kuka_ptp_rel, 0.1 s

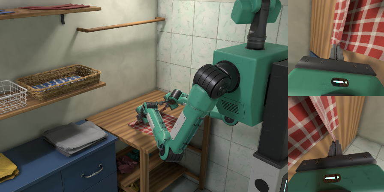R joints 24 -6 -16 74 -33 -62 -64, 749 -155 75, 70 -30 -65, 70 10 71, 2. L joints 19 10 -25 89 6 -56 -61, 703 133 74, 71 -16 -69, -70 -11 -70, 2. Torso joints 750. Base. Camera -572 1099 894, 73 -57 -38, -62 -78 0

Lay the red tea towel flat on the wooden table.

R: PTP_REL {A1 -1.05, A2 0.17, A3 -0.18, A4 0.79, A5 -0.24, A6 0.16, A7 0.27}
R: GRIP(0.0)
L: PTP_REL {A1 -0.92, A2 0.01, A3 -0.11, A4 0.49, A5 -0.53, A6 0.36, A7 0.30}
L: GRIP(0.0)
